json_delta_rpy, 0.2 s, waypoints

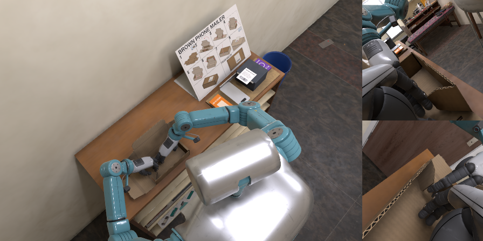R 419 -28 17, 10 2 -100, 2 100 2, 65, tips 15 6 124, 21 86 126, 3 85 125. L 409 77 32, -14 -13 -98, 14 98 -15, 14, tips 15 -32 125, 21 -61 125, 5 -61 125. Base. Camera -9 198 1223, 38 -29 -88, -69 -72 -6

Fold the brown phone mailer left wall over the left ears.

{"right": {"position": {"x": -1.0, "y": -1.9, "z": -14.7}, "rotation": {"roll": 0.4, "pitch": 0.2, "yaw": 0.4}, "grip": 0.64, "thumb": {"thumb_x": 0.9, "thumb_y": 3.1, "thumb_z": 0.3}, "index": {"index_x": -0.3, "index_y": -2.7, "index_z": -0.4}, "middle": {"middle_x": 0.6, "middle_y": 0.5, "middle_z": 0.6}}, "left": {"position": {"x": 6.9, "y": -0.8, "z": -1.0}, "rotation": {"roll": 0.3, "pitch": -0.6, "yaw": 0.8}, "grip": 0.15, "thumb": {"thumb_x": 0.2, "thumb_y": 0.4, "thumb_z": -0.1}, "index": {"index_x": 0.1, "index_y": -0.6, "index_z": 0.1}, "middle": {"middle_x": -0.1, "middle_y": -1.0, "middle_z": -0.2}}, "base": {"forward": -0.1, "left": -0.5, "turn_left": 0.0}}
